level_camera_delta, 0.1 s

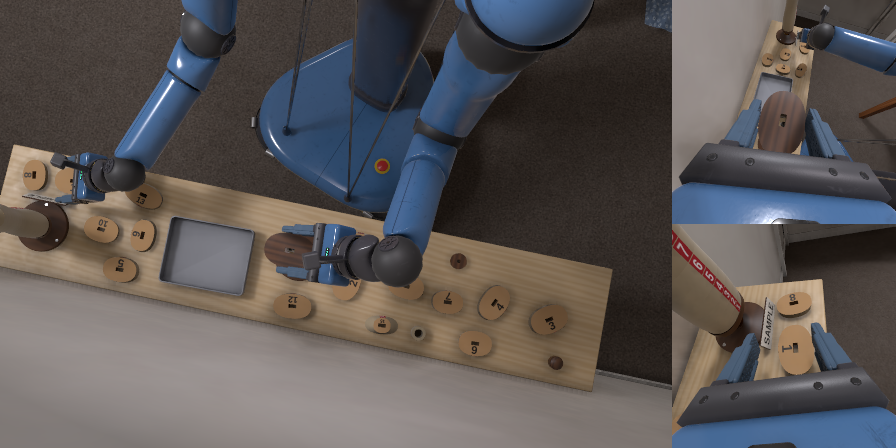R -585 1315 206, -79 62 1, 4 3 100, 70. L -79 1047 45, -76 64 10, 14 0 99, 59. Base. Camera 1389, 0 100 9, 100 0 0

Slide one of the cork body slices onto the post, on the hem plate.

R501502508502508496500 L500500500500500500482 B500500500
